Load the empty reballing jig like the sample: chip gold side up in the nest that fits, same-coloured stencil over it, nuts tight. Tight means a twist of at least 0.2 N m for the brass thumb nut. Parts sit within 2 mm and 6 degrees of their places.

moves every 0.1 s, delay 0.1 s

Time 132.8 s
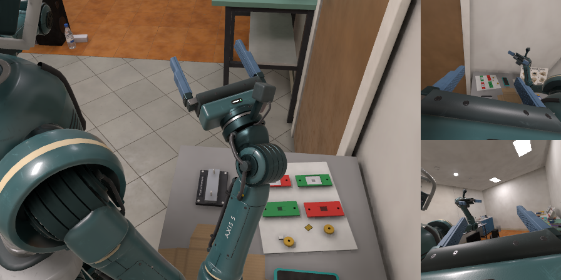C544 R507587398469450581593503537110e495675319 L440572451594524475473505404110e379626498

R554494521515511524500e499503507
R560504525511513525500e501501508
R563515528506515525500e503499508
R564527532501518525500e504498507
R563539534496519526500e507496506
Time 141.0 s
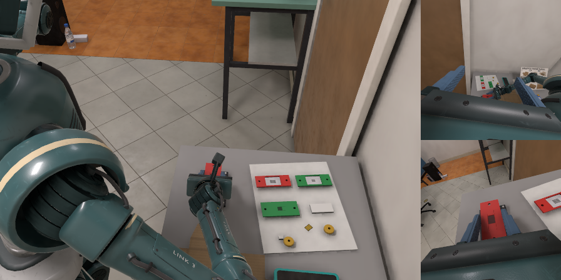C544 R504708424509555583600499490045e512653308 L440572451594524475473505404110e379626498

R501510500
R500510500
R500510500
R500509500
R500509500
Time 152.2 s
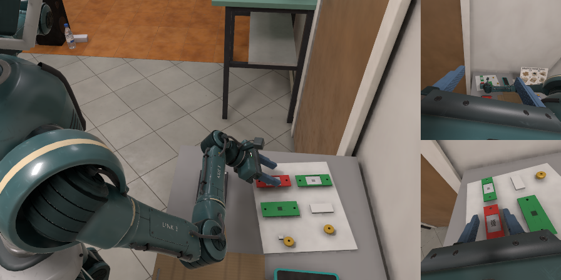C544 R549713426580560502504498400053e497673351 L440572451594524475473505404110e379626499

R499511501
hold
R500502500
hold
R501501499500500499476
hold
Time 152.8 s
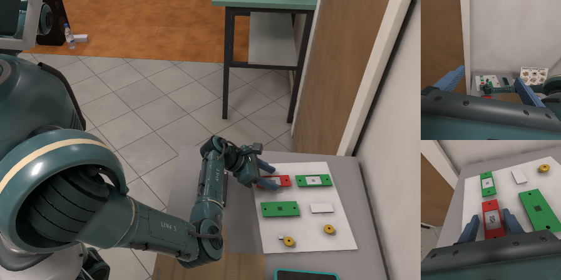C544 R549716426580559502504498400053e496674351 L440572451594524475473505404110e379626499

R500500500
hold
hold
hold
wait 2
R499490500500498500500
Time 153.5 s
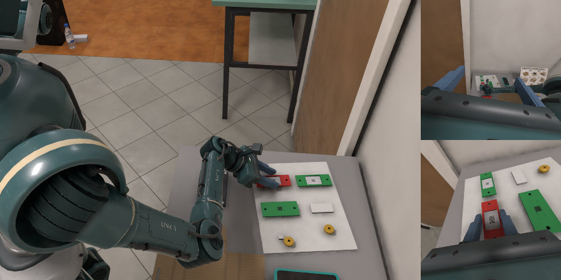C544 R549716426581559502504498400039e496674351 L440572451594524475473505404110e379626499

R498479500500495500500
R496473501500487500500
R493473503500479500500
R485479502500475500500
R477485500500474500500
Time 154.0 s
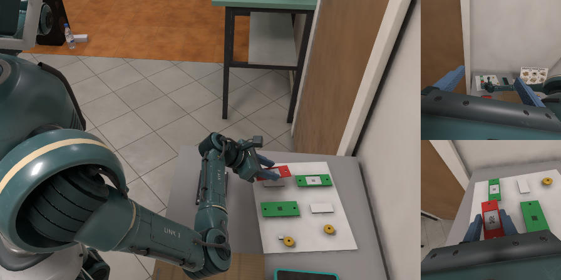C544 R547705427578559520526499403039e502671339 L440572451594524475473505404110e379626499

R471492499500474500500
R469496499500474500500
R468499498501474500500
R468500498501474500500
R467500497500474500500
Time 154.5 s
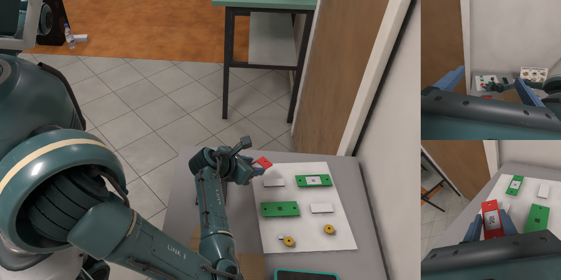C544 R530702426558559556570499429039e506666321 L440572451594524474472505404110e379626499

R467501497500474500500
R467502497500474500500
R468504497500474500500
R468507496500474501500
R469509496500475501500
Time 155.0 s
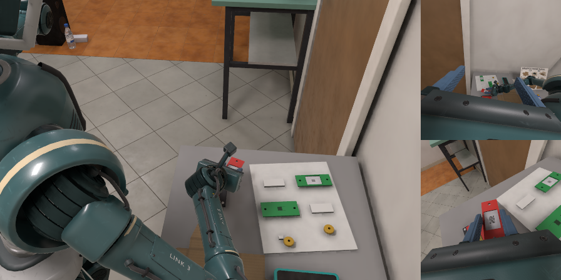C544 R515703425530559575593499464039e511657310 L440572451594524474473505404110e379626499

R475509496500480500500
R482508497500486500500
R490505498500492500500
R496503500
R499501500
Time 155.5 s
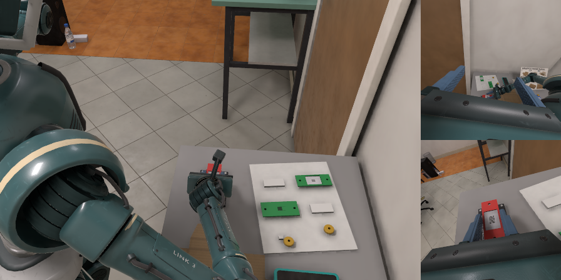C544 R505707423508559580600499490039e513653309 L440572451594524475473505404110e379626499

hold
hold
hold
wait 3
R500504501500501500500
R500507501
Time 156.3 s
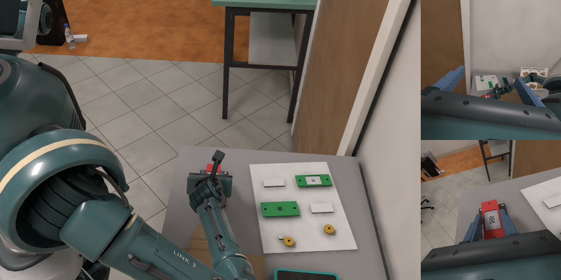C544 R504708423509559580599499490039e513653309 L440572451594524475473505404110e379626499

R500509501
R501509500
R500510500
R500509500
R500505500
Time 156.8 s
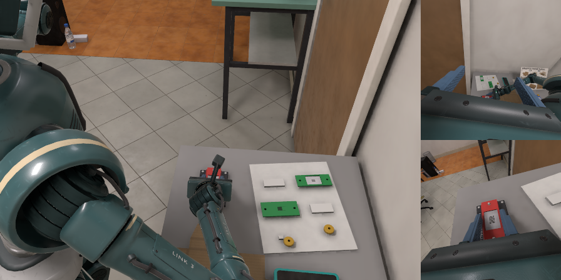C544 R505713424509559580599499489039e511656310 L440572451594524475473505404110e379626499

hold
R500501500
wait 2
R500501500500500500514
R500501500500500500513
hold
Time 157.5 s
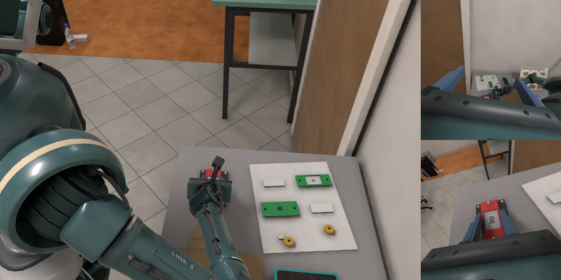C544 R505713424509559580599499489048e511656310 L440572451594524475473506404110e379626499

R500500500
hold
hold
R504489497498503500500
R509479492496507501500
R519480484491515502500
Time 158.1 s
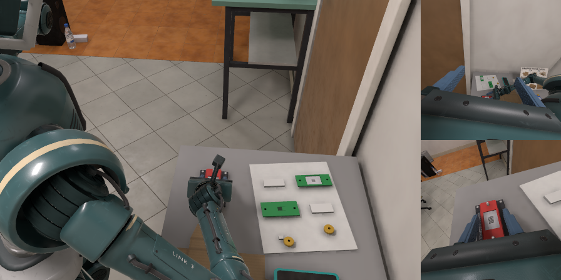C544 R506709422512561578599499485052e512654308 L440572451594524475473505404110e379626499

R528489476486523504492e502494495
R533496472484528505500
R533502469484529507500
R533503469485529508500
R533503469486529510500
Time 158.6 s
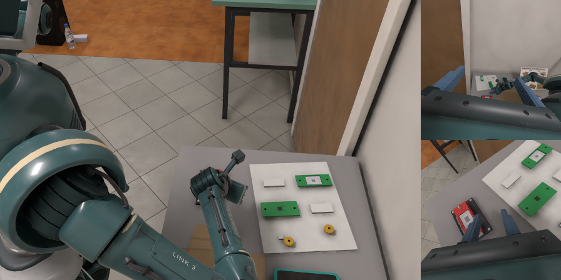C544 R522706408535581548581499442044e514651308 L440572451594524475473505404110e379626499

R532503469487529512500
R531502469488529513500
R529502470490529514500
R528502471491528514500
R528503471492528515500
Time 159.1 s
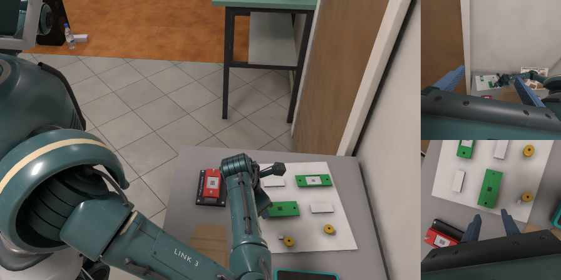C544 R538708392529595513541500409044e516648310 L440572451594524475473505404110e379626499

R527503471494528516500
R526507473496528517500
R524510475498527516500
R519510481499521512500
R514509486500515508500
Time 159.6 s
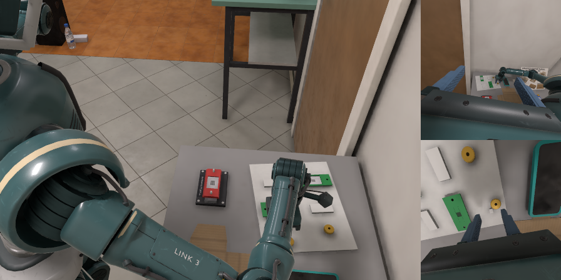C544 R551712378503600499493499400044e517647311 L441572451594524475473505404110e379626499

R507506493500507504500
R503503498
R501501500500500500500
hold
R500500500
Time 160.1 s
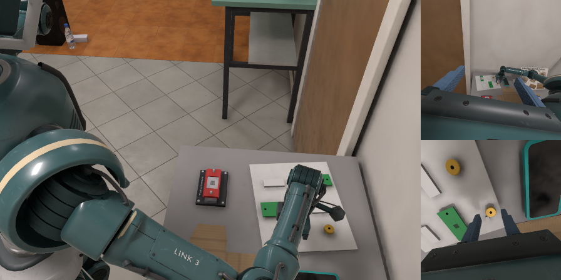C544 R552713376500600499489499401044e517647311 L440572451594524475473505404110e379626499

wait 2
R500508500
R500515500
R500517500
R500512500
R500506500
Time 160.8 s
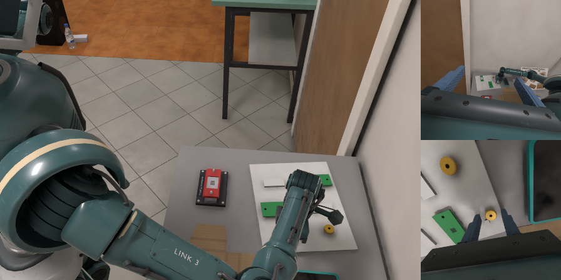C544 R552718376500600499489499401044e516649312 L440572451594524475473505404110e379626499

hold
hold
R500500500500500500468
hold
hold
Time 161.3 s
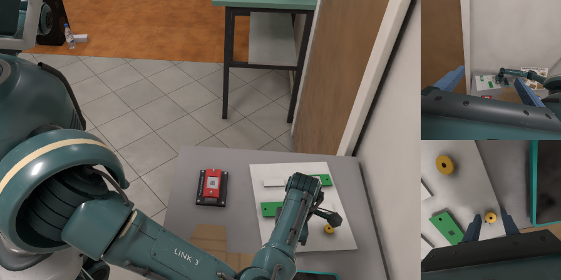C544 R552719376500600499489499401034e516650313 L440572451594524475473505404110e379626499

hold
hold
hold
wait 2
R499489501500498500500
R497477502500494500500
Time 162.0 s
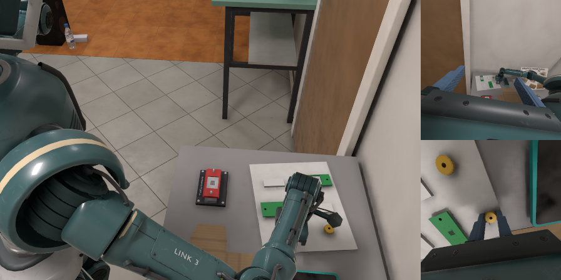C544 R552718376500600499490499401025e517649312 L441572451594524475473505404110e379626499

R492466505500484500500
R486463509500474500500
R474473518500468500500
R463487526500465500500
R457496531500464500500
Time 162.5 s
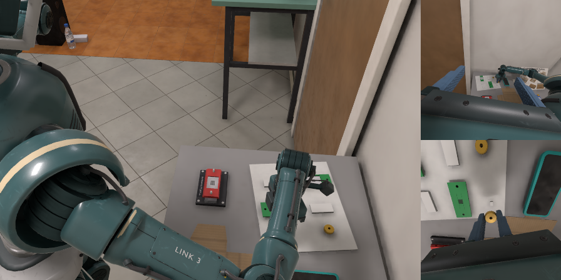C544 R539703386501600499541499409025e519645313 L440572451594524475473505404110e379626499

R457498531500464500500
R457500531500465500500
R457501531500465500500
R457501531500464500500
R458502531500465500500
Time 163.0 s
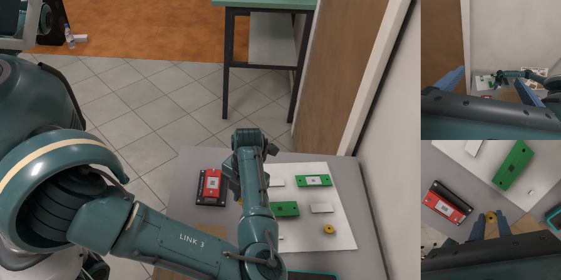C544 R519704400501600500584499446025e519649326 L440572451594524475473505404110e379626499

R461506527500468501500
R467510523500473501500
R476511517500480500500
R484509512500487500500
R492505506
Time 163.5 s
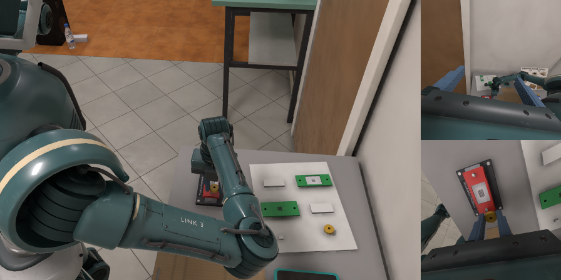C544 R504708411501600499599499487025e518653338 L440572451594524475473505404110e379626499

hold
R500501500501500500500
hold
R500500500500500500500
hold
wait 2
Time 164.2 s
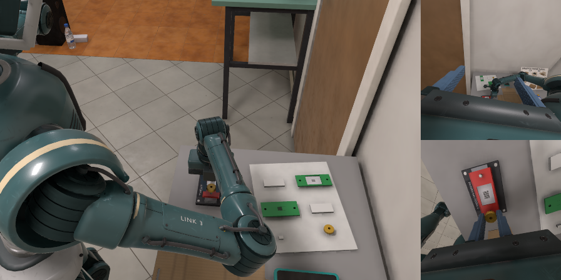C544 R503708412501600500599499489025e517653338 L440572451594524475473505404110e379626499

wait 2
R500503500
R499507501499500501500
R499509500
R500507500
R501504500
R500502500
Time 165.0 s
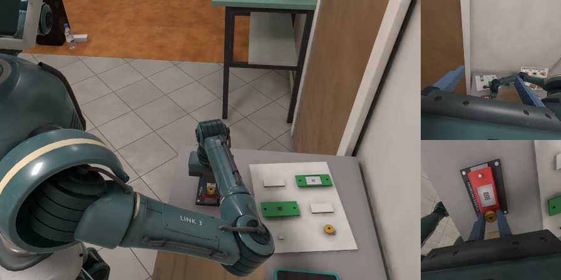C544 R503712412500600499599500489025e517654339 L440572451594524475473505404110e379626499

hold
hold
R500501500500523500500
R500501500500546500500
R500501500500557500500
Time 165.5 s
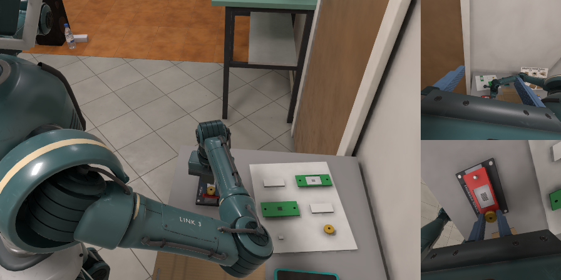C544 R503712412500600499591500459025e515656338 L440572451594524475473505404110e379626499

R501501500500557500500
R501501500500557500500
R501501500500557500500
R501501500500557500500
R501501500500557500500
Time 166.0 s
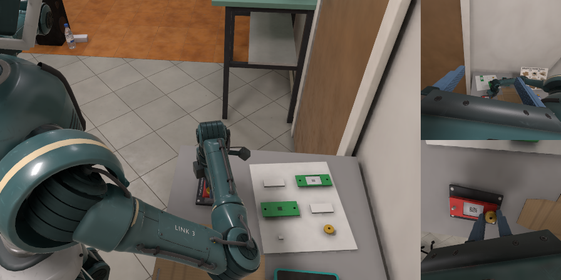C544 R503712412500600499503499400025e510663338 L440572451594524475473505404110e379626499

R501501500500558500500
R501501500500558500500
R501501501500557500500e481517503
R501501501500557500500
R501501501500557500500
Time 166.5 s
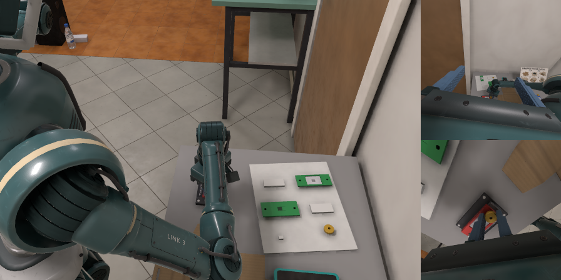C544 R503712412500600499422499438025e502671339 L440572451594524475473506404110e379626498

R502500501500557500500
R502500501500557500500
R502500501500557500500
R502500501500557500500
R502500501501557500500
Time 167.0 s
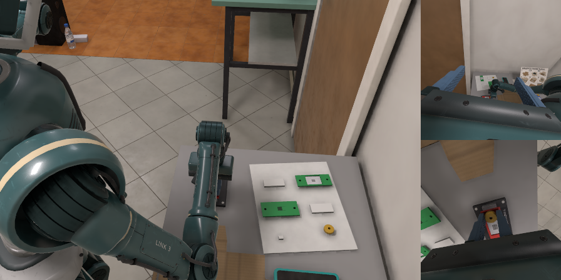C544 R503712412500600498406500534025e490679342 L440572451594524475473506404110e379626498

R503500501501557499500
R503500501501558499500
R503500501501558500500
R503500501500557500500e484506509
R503500501500557499500e496502503
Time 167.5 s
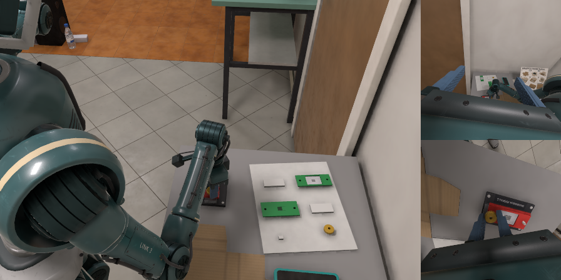C544 R502712412499600499480501598025e478684347 L440572451594524475473506404110e379626498

R503500501500557499500e501500500
R503500501501557499500e500499500
R503500501501557499500e501499500
R503500501500557499500e501500500
R503500501500553499500e501500500
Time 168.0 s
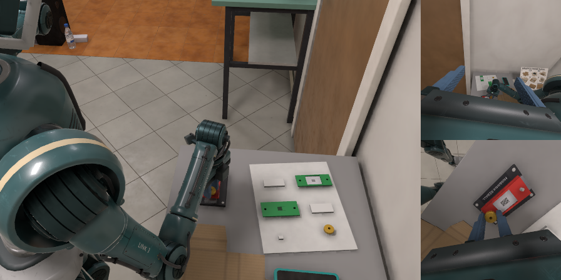C544 R502712412499600499573502568025e477684347 L440572451594524475473506404110e379626498

R503500501500535499500
hold
hold
R503500501501500499500
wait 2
R503500501500500499514
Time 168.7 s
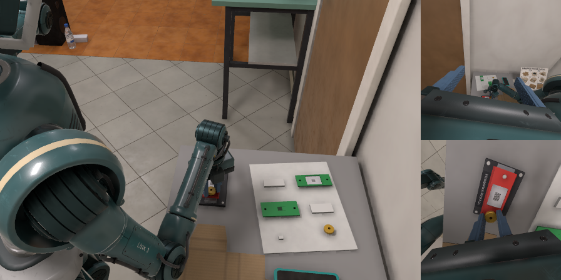C544 R502712412499600499591501542025e477684348 L440572451594524475473506404110e379626498

R503500501500500499509
hold
hold
R500500500501496500500
R500500500500477500500e515496492
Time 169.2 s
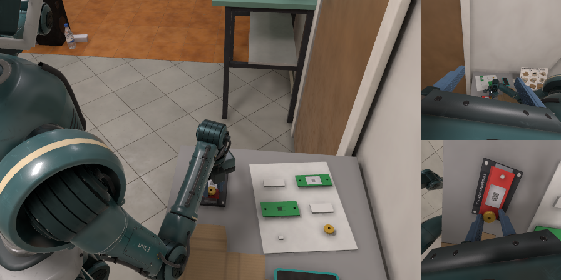C544 R503712412500600499591501542034e477684348 L440572451594524475473505404110e379626499

R500500500500456500500
R500500500500446500500
R499500500500444500500
R499500500500444500500
R500500500500444501500
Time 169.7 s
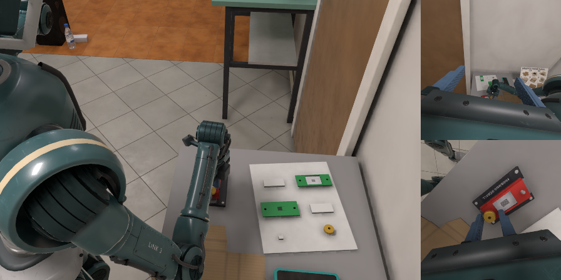C544 R503712412501600499531501595034e490679342 L440572451594524475473505404110e379626499

R500500500500444501500
R500500500500444500500e525483493
R499500500500444500500
R499500500500444500500
R499500500500444500500
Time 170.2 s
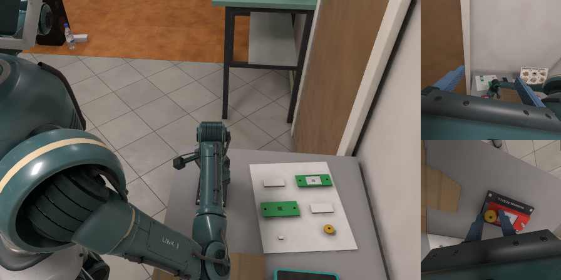C544 R503712412500600499436501577034e502671339 L440572451594524475473505404110e379626498

R500500500500444500500
R500500500500444500500
R500500500500444500500
R500500499500444500500
R500500500500444500500
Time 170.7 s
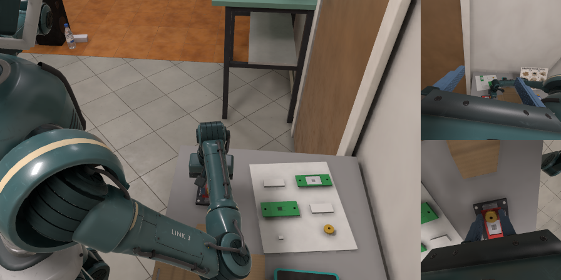C544 R503712412500600499401500487034e510663338 L440572451594524475473505404110e379626498

R500500500500444500500
R500500500500444500500
R500500499500444500500
R499500500500443500500
R499500500500443500500
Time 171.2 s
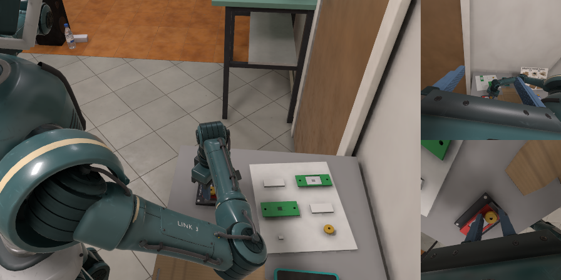C544 R503712412500600499459499409034e515656338 L440572451594524475473505404110e379626498

R500500500500444501500
R501500500500444500500
R500500500500444500500
R499500500500444500500
R499500500500444501500
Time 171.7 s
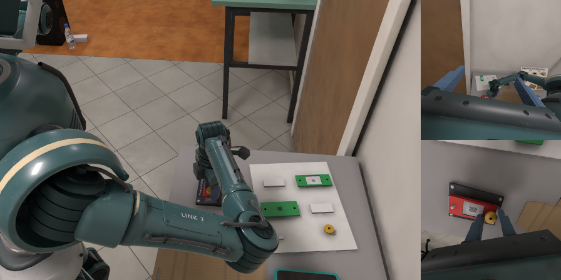C544 R503712412500600499556499417034e519650340 L440572451594524475473505404110e379626498

R500500500500444501500
R500500499500448500500
R500500500501466500500
hold
R500500500500498500500
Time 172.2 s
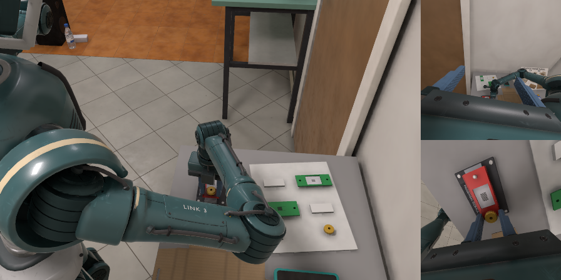C544 R503712412500600499598500483034e521646340 L440572451594524475473505404110e379626498

R500500500500500500478
hold
hold
hold
hold
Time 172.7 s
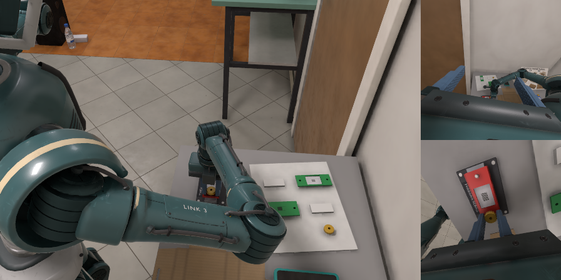C544 R503712412500600499598500483025e521646340 L440572451594524475473505404110e379626498

hold
R500500500500522500500
R500500500500545500500
R500500500500555500500
R500500500499555500500
R500499500499556500500
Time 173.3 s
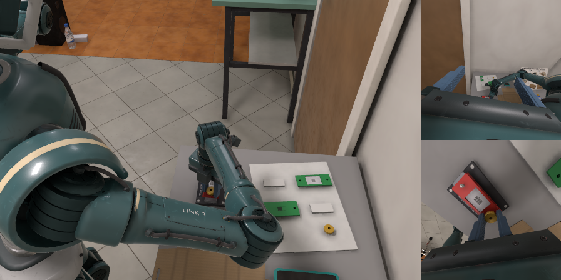C544 R503712412500600499571500430025e519650339 L440572451594524475473505404110e379626498

R500499500500556500500
R500499500500556500500
R500499500500556500500
R501499500499556500500
R501499500499556500500
